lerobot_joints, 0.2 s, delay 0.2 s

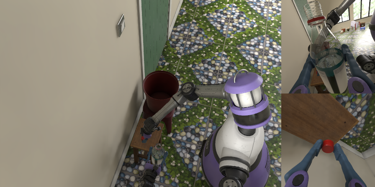R joints 60 12 -100 55 -116 50 -144, 568 -95 424, 21 7 -97, -32 95 0, 32. L joints 72 47 -115 95 21 48 -142, 421 77 682, -3 -100 0, -100 3 0, 75. Torso joints 21. Camera 273 665 2177, 20 -52 -83, -95 -31 -4
{"right_j1.pos": 59.9, "right_j2.pos": 11.8, "right_j3.pos": -100.1, "right_j4.pos": 54.5, "right_j5.pos": -115.7, "right_j6.pos": 49.9, "right_j7.pos": -144.0, "right_grip.pos": 32, "left_j1.pos": 71.6, "left_j2.pos": 47.2, "left_j3.pos": -114.8, "left_j4.pos": 95.2, "left_j5.pos": 21.1, "left_j6.pos": 48.3, "left_j7.pos": -141.8, "left_grip.pos": 75, "t1.pos": 20.5}

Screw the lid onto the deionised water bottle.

{"right_j1.pos": 69.5, "right_j2.pos": 18.9, "right_j3.pos": -99.2, "right_j4.pos": 74.4, "right_j5.pos": -114.0, "right_j6.pos": 60.0, "right_j7.pos": -141.0, "right_grip.pos": 23, "left_j1.pos": 71.7, "left_j2.pos": 47.3, "left_j3.pos": -114.8, "left_j4.pos": 95.4, "left_j5.pos": 21.1, "left_j6.pos": 48.1, "left_j7.pos": -141.8, "left_grip.pos": 66, "t1.pos": 20.7}
